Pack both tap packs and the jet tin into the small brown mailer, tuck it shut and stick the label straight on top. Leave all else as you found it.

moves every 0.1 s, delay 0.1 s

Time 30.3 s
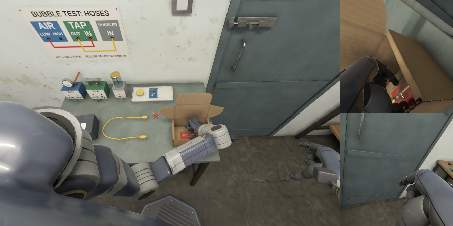C555 R594614288488594533557480579072t515488623i515605624m506543574r490540566l479539559e551633220 L526671340461592500502500400021t515478625i515430626m506455562r490457556l478458551e477630277 E526555

Lt500504500i501496500
Li500496500m500501505r500502503l500502504
Lm500501506r500503504l500501503
Lm500499507r500502507l501502506
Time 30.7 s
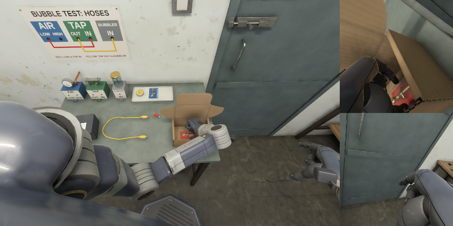C555 R594614288488594533557480579072t515488623i515605624m506543574r490540566l479539559e551633220 L526671340461592500502500400027t515482624i515425626m506456563r490457557l478459552e477630277 E526555

Lm500500506l501500503
Lm500500505r500501503l500500503
Lm500501504r500500502l500500502
Lt500499500r500500502
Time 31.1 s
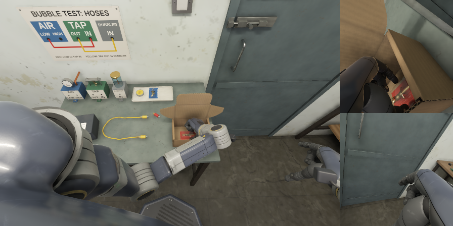C555 R594614288488594533557480579072t515488623i515605624m506543574r490540566l479539559e551633220 L526671340461592500502500400028t515483624i515424626m506456572r490460563l478460557e477630277 E526555

hold
Lr500500502l501500501
Lr500500501
Ll500501501
L499500500l500501501
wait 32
L500476497
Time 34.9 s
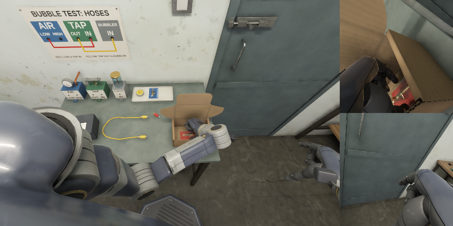C555 R594614288488594533557480579072t515488623i515605624m506543574r490540566l479539559e551633220 L526671340461592500502500400027t515482624i515424626m506457574r490460566l478461560e477630277 E526555

L501453495
L501446494
L497449493500502500500t500501500i500499500
L484462492499506501500
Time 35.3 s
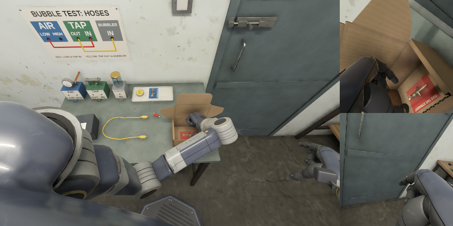C555 R594614288488594533557479579072t515488623i515605624m506543574r490540566l479539559e551633220 L527655338461592500502501400027t515482624i515424626m506457574r490460566l478461560e480630278 E526555

L469477492499511501500i500499500
L456489492500515500500t500501500
L448495492500517500500t500502500i500499500
L445498492500518500500
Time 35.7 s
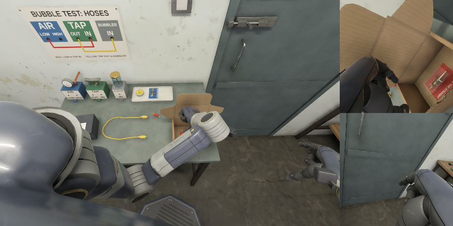C555 R594614288488594533557480579072t515488623i515605624m506543574r490540566l479539559e551633220 L515643335462592505486500401028t515483624i515423626m506457574r490460566l478461560e470632274 E526555

L446499492500519500500t500502500i500498500
L447498494500519500500
L449499498500519500500
L455501508500518501500
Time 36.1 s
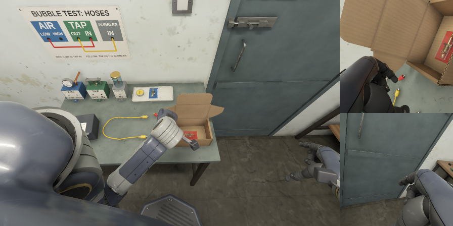C555 R594614288488594533557479579072t515488623i515605624m506543574r490540566l479539559e551633221 L491642333465592516458500409031t515485624i515421626m506457574r490460566l478461560e446632258 E526555

L460503520500518501500e490491478
L465505532500519500500e508500495
L469507539501519500500e527510513
L477506544501519500500e544515532
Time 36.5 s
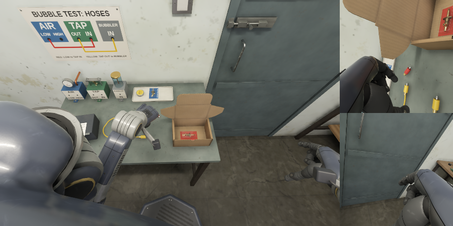C555 R594614288488594533557479579072t515488623i515605624m506543574r490540566l479539559e551633221 L474644342470592525434499424032t515485624i515421626m506457574r490460566l478461560e441629248 E526555

L487505546500519500500
L498505548500519500500
L505505549501519500500
L508504550501519500500
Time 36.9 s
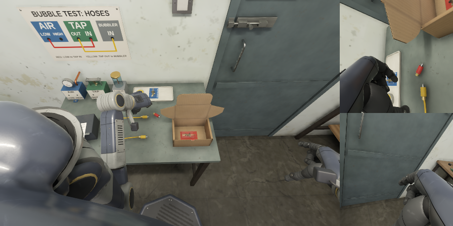C555 R594614288488594533557479579072t515488623i515605624m506543574r490540566l479539559e551633220 L468647363479592532416500446032t515485624i515421626m506457574r490460566l478461560e464633268 E526555

L508503550501519500500
L508503550501519501500
L508504550501519501500
L509504550501519500500
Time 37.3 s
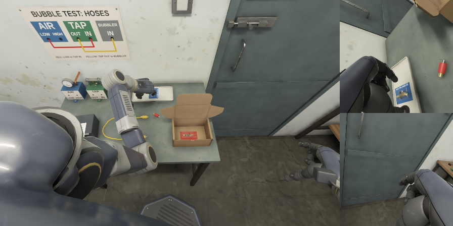C555 R594614288488594533557479579072t515488623i515605624m506543574r490540566l479539559e551633220 L472649385490592537404500473032t515485624i515421626m506457574r490460566l478461560e476625296 E526555

L508503546500517500500
L505501528501511500500
L501500508
hold
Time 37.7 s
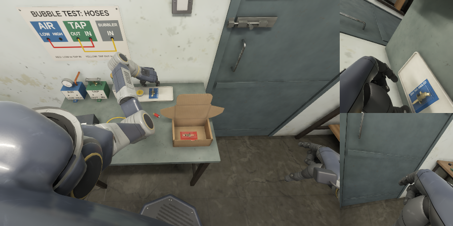C555 R594614287488594533557480579072t515488623i515605624m506543574r490540566l479539559e551633219 L475651404499592539400500497032t515485624i515421626m506457574r490460566l478461560e473613316 E526555

L501499498
hold
hold
L500500499
